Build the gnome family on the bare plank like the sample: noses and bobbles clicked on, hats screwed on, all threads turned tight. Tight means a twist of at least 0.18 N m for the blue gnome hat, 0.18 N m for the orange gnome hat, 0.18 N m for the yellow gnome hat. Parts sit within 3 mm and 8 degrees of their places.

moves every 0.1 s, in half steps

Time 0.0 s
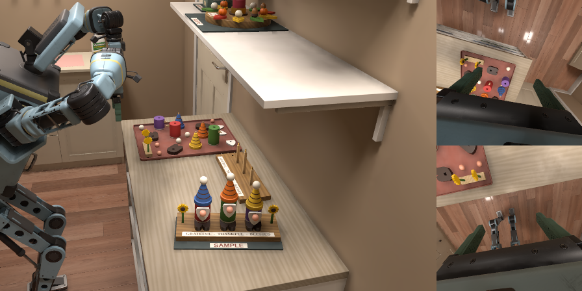C528 R411665611500600500530500405110e410623534 L393649693501600500469501595110e338616742

hold
R501500492500500498500 L504508500500494500500
R504500478500502496500 L512522499500486500500
R512500453501504490500 L528546498500470500500
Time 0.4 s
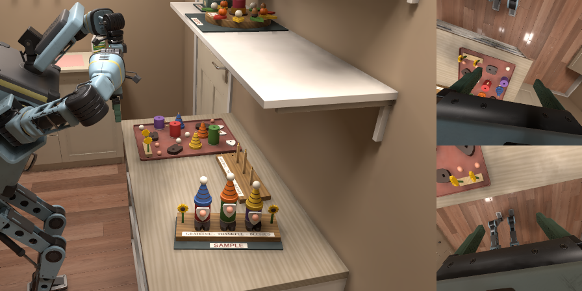C528 R411665608503600500529499404110e409623532 L395653693501600499461501592110e338617742

R518502424503506484500 L544574496500452500460
R522502402502510480500e458522405 L556596495500438500460e535522489
R525500392502510476500e446530398 L562606495500432500471e541524487
R525498386502510474500e437544397 L564610495500428500500e549530482
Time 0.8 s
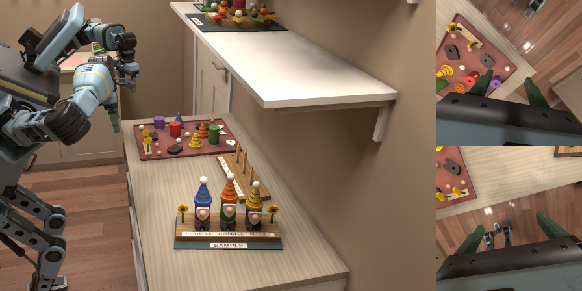C528 R417665586520598501522497402110e400629513 L408674692500600499423500564067e346622740

R527500385504510476500 L566614495500426500500e552536478
R527500387504510476500e431572411 L564612495502426500500e554536474
R527500385504510474500 L566614497502426500500e554542470
R527500383504510476500 L564608497500430498500e555546465
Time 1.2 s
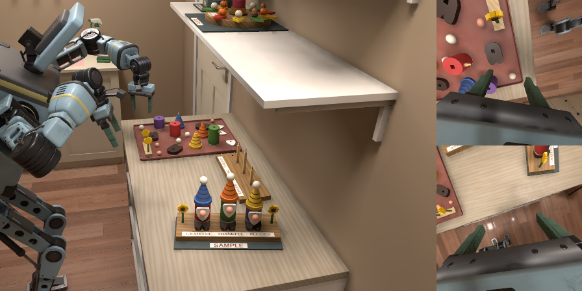C528 R423665560538592502514497401110e384643492 L422699691499600500401499513067e358630734

R527498385506510475500 L558600495500434498500
R525498392506510475500 L546578496502448498500
R522498402504508478500 L530550498502468498500
R518496420503506482500 L518526499500482498500
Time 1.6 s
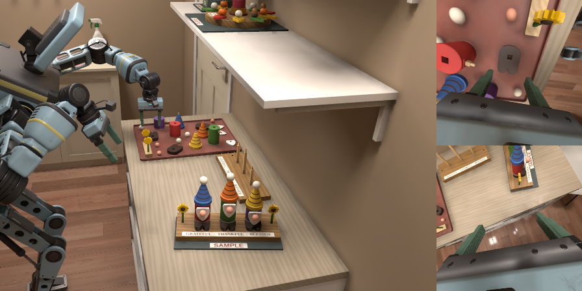C528 R428664537554584503507499400110e364659481 L431714690500600500402500479067e367639728

R512498449501504488500e451518486
R506500475502504494500
L500500502
hold
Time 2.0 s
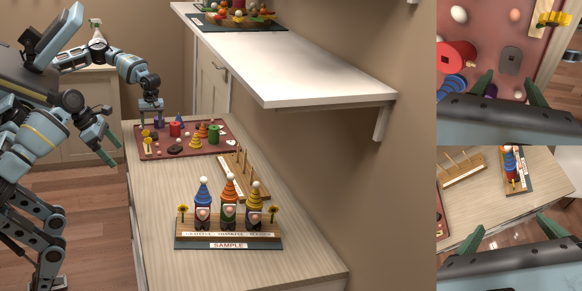C528 R429664532557582503505500400110e356662479 L431715690500600500403500478067e367639727

hold
hold
L502502500
L504508500500498500500
L504520500
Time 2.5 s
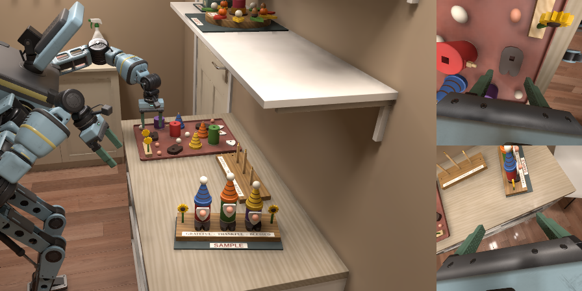C528 R429664532557582503505500400110e356662479 L432715690500600500403500477067e367640727

L502532500
L498540500
L498542500
L500534500
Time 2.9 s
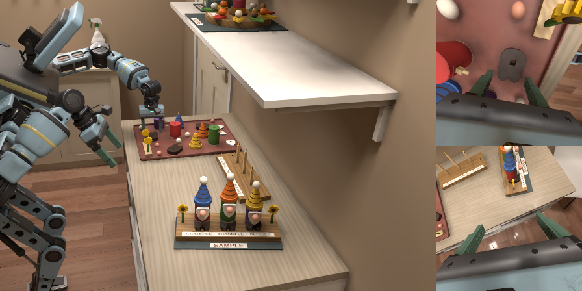C528 R429664532557582503505500400110e357662479 L432723690500600500403500477067e369644727

L500522500
hold
L500502498
L500500498500500500475
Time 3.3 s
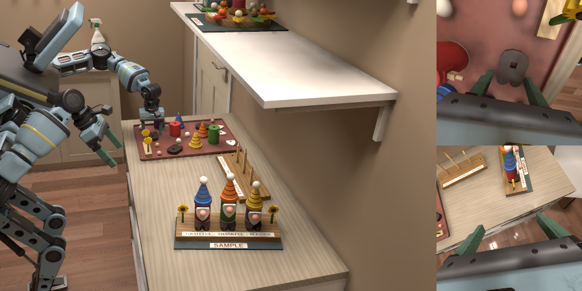C528 R429664532557582503505500400110e357662479 L432726690500600500403500477067e369646727

L500500500
hold
hold
hold
hold
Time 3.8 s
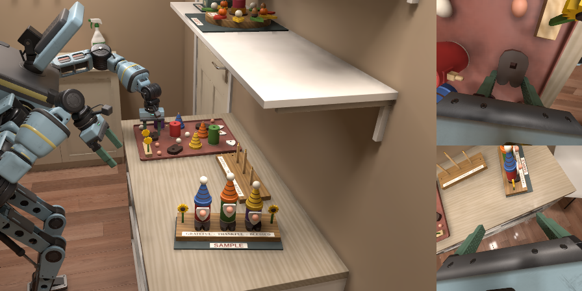C528 R429664532557582503505500400110e357662479 L432726690500600500403500477051e369646726

L498490500
L496478502
L487456509
L473436518
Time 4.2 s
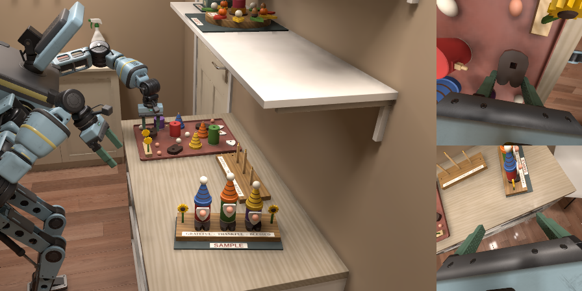C528 R429664532557582503505500400110e357662479 L430719692500600500403500477051e367643728

L458422527
L448418532e447448540
L448420532e445450537
L454432528e448462532
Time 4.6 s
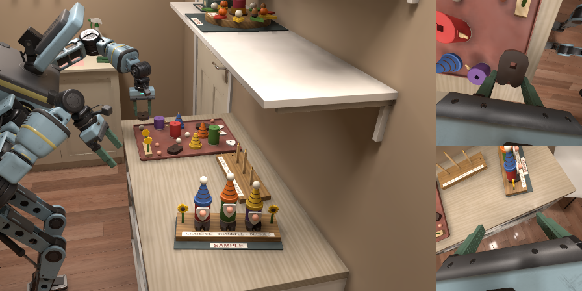C528 R429664532557582503505500400110e357662479 L419702698501600500403501477051e356632737

L470452521
L481470512
L490486505
hold
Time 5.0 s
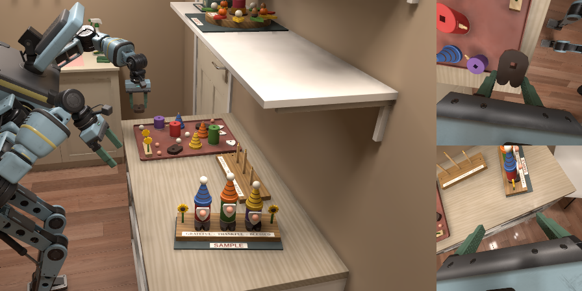C528 R429664532557582503505500400110e357662479 L415696701500600500403500477051e351629740

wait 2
B501499499
B504496494
B509491487
B514485481
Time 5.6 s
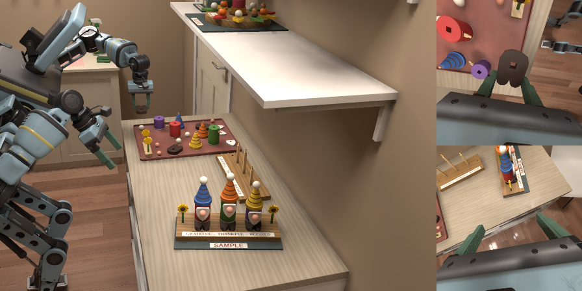C528 R429664527558582501502500400110e357662477 L420696696500600500402500479051e355629738

B518480475
B521476469
B524473464
B528469460
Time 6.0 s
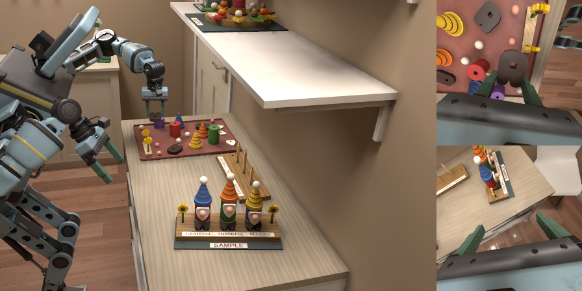C528 R433664507557582496492500400110e355662466 L440696676500600500401500489051e378629726

B530466457
B532464454
B533463452
B533463451
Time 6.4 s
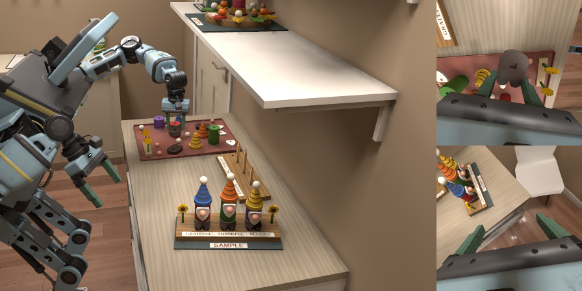C528 R435664478556582487478500402110e352662449 L466696644500600500400500504051e411629703

B533462450
B532463452
B531464454
B529466457
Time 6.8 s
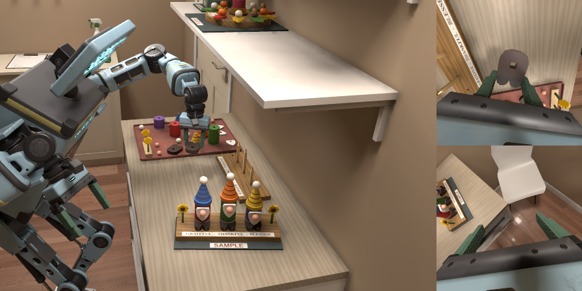C528 R431664449554582479464500407110e345662432 L487696608500600500402500518051e441629674

B527469460
B525472464
B522476469
B518480473
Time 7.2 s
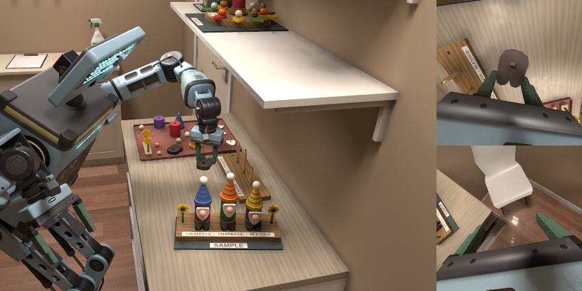C528 R426664427551582474454500411110e338662419 L499696580500600500404500529051e461629649

B514485479
R498498502 B509490487
B505495493
hold
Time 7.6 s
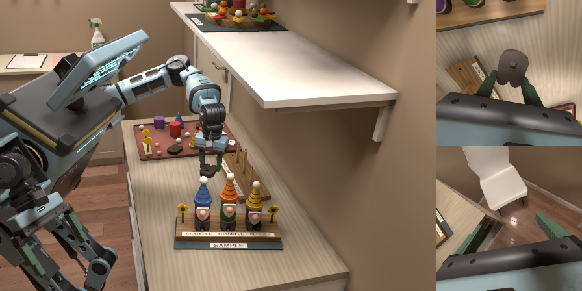C528 R424664420550582472451500413110e335662414 L502696570500600500405500532051e468629639

L500500502
hold
hold
hold
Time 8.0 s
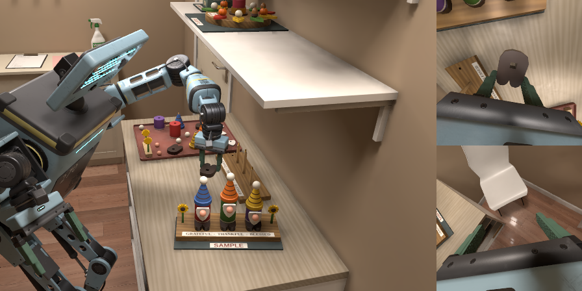C528 R424664421550582472451500413110e335662415 L502696571500600500405500532051e468629639

L506500504500488500500
L513498507500474500500
L525496512500452500500
L537496517500432500500
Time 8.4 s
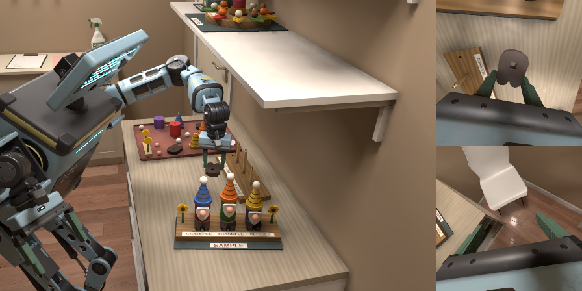C528 R424664421550582472451500413110e335662415 L506696573500600500400500505051e468629639

L544496523500416500500e498492496
L548496524502406498500e499490490
L550494524502404498500e501494488
L550494524500406498500e503500490
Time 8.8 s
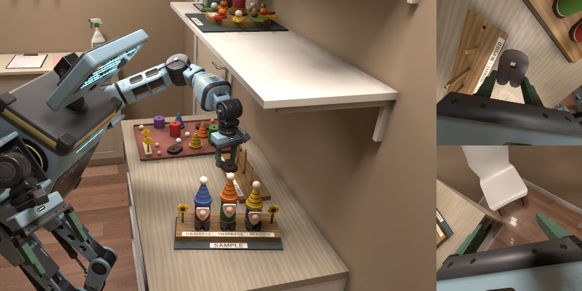C528 R424664421550582472451500413110e335662415 L517695578500600500421500439051e469628637

L550494524500406498500e505510494
L550494526500404498500e509512489
L550496526500402500500
L548494524500406500500
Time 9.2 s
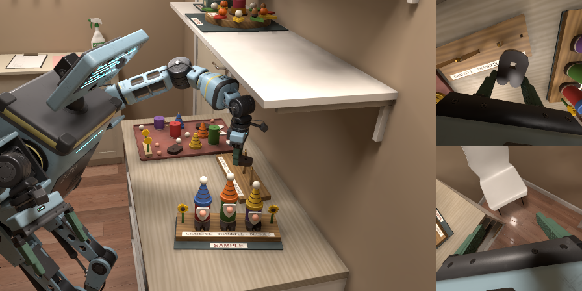C528 R424664421550582472451500413110e335662415 L528694584500600499483499402051e470630634

L542498521502418498500
L533504515502434498500
L523512510500456500500e507518491
L512518505500478500500e508520497
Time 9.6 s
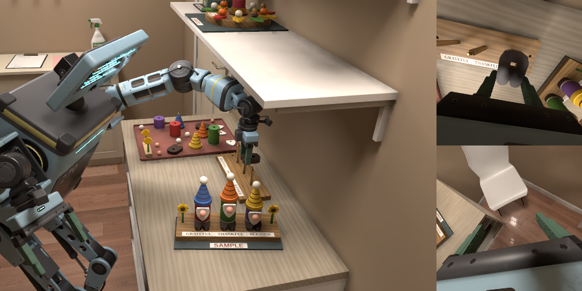C528 R424664421550582472451500413110e335662415 L534695587500600500526500403051e472632631

L504518504500492500500e506516502
L500516500
L498514500
L500508500
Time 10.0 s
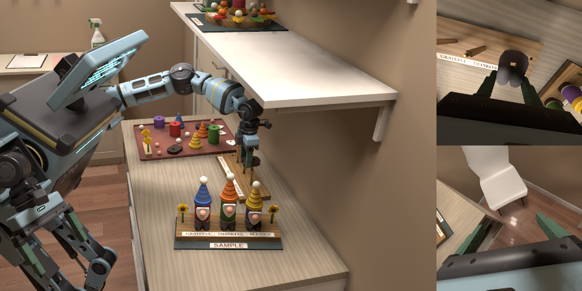C528 R424664421550582472451500413110e335662415 L534698587500600500528500404051e472635631

hold
L500502500
hold
hold
L498500498
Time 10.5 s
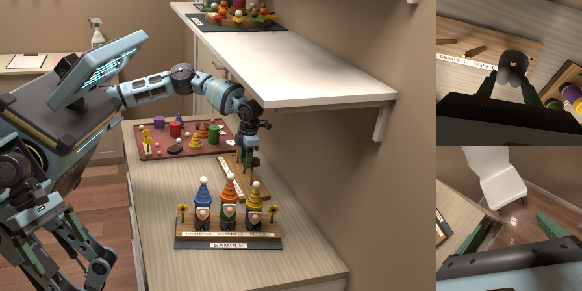C528 R424664421550582472451500413110e335662415 L534699587500600500527500404051e472635631

L498500494498500498500
L498502496
L498506498
L500512500
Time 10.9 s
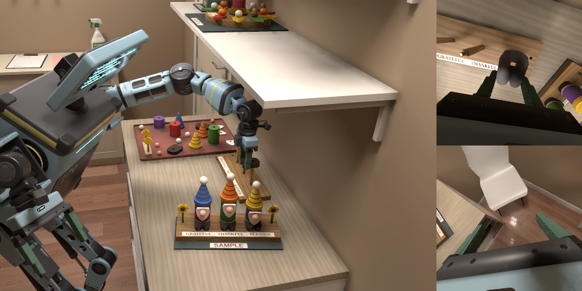C528 R424664421550582472451500413110e335662415 L534700586501600499527499404051e472635632

L500516500
L500520500
L500522500
L500520500
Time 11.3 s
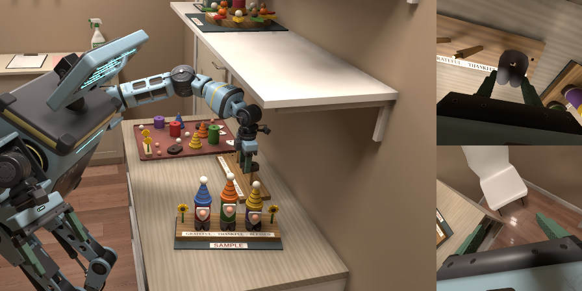C528 R424664421550582472451500413110e335662415 L534704586501600499527499404051e473637632

L500516500
L500512500
L500508500
hold
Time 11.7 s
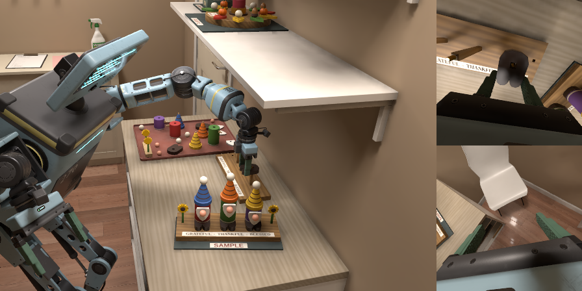C528 R424664421550582472451500413110e335662415 L534707586501600499527499404051e473638632

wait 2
L500504500
L500512500
L500522500
L500532500
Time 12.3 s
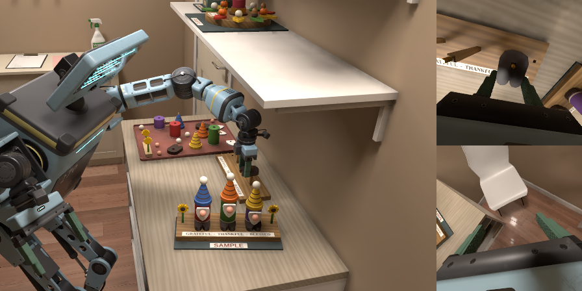C528 R424664421550582472451500413110e335662415 L534709586501600499527499404051e473639632

L500542500
L500548500
L500544498
L500536498
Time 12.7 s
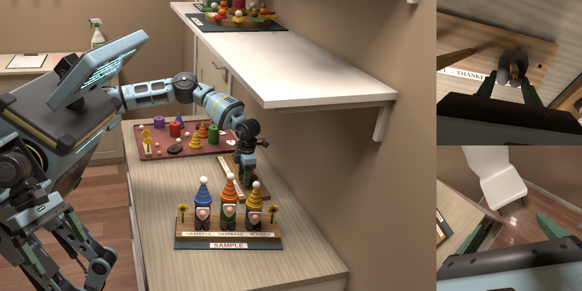C528 R424664421550582472451500413110e335662415 L534719586500600499528499404051e475644632

L500524498
L500514500
L500506500
hold
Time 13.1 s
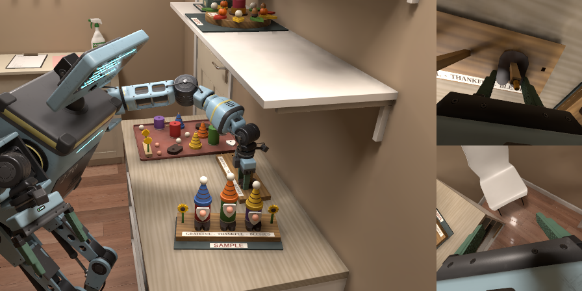C528 R424664421550582472451500413110e335662415 L534723586501600499528499404051e475646631

hold
L500500498500500500510
hold
hold
hold
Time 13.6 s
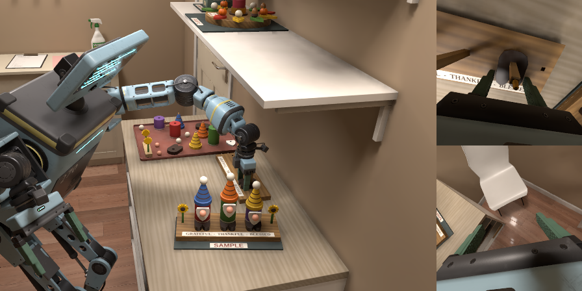C528 R424664421550582472451500413110e335662415 L534723586501600499528499404061e475646631

hold
hold
L500488502
L496474504500498500500
L487458517500488500500
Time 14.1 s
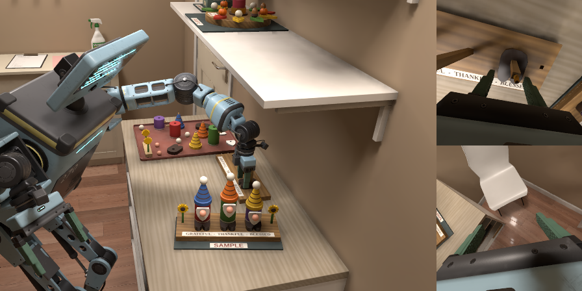C528 R424664421550582472451500413110e335662415 L533719587501600499529499404061e475645632

L475450534500476500500
L455456562500460502500
L437466585500444502500e454472602
L426476598500434502500e442498621
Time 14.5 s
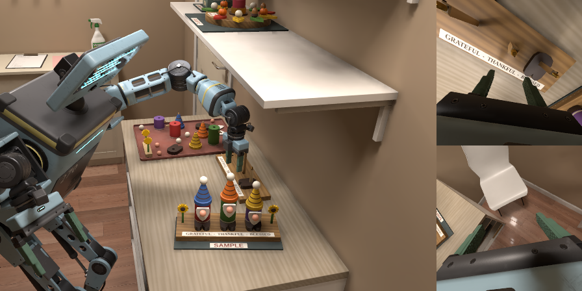C528 R424664421550582472451500413110e335662415 L522710602501600499560499420061e468637648

L422480603500430502500e432514622
L424482604500428502500e425524612
L428482606500428502506e418528603
L441482613500428502500e415536591
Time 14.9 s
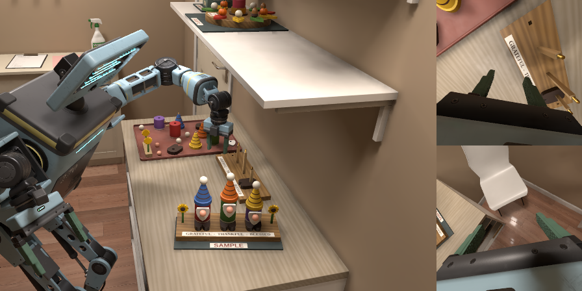C528 R424664421550582472451500413110e335662415 L507706625501600499593499463067e451642674

L455482618502426502500e420542575
L470482625502424502500
L482480630502426502500
L487482632502426502500
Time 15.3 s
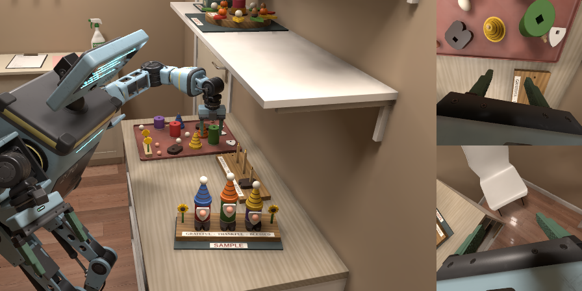C528 R424664421550582472451500413110e335662415 L501701653501600499598500519067e434650688

L489484631502426502500
L489490631500426500500
L489494633502426500500
L487498632502426502500
